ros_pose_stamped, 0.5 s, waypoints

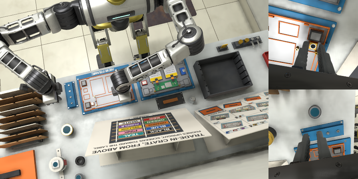R 340 -346 80, 0 0 -100, -100 0 0, 16. L 394 -67 25, 0 0 -100, 100 -1 0, 20. Base. Camera 668 -67 989, -29 5 -96, 25 97 -2
right_pose: {position: {x: 0.3396, y: -0.3460, z: 0.0798}, orientation: {x: -0.706, y: 0.709, z: 0.000, w: 0.001}}
right_gripper: {position: 0.0163}
left_pose: {position: {x: 0.3935, y: -0.0669, z: 0.0249}, orientation: {x: -0.710, y: -0.705, z: -0.001, w: 0.001}}
left_gripper: {position: 0.0202}
base: {forward: 0.0000, left: 0.0000, turn_left: 0.000}

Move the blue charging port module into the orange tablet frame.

left_pose: {position: {x: 0.3824, y: 0.0024, z: 0.0414}, orientation: {x: -0.710, y: -0.705, z: -0.001, w: 0.000}}
base: {forward: -0.0001, left: 0.0000, turn_left: 0.000}
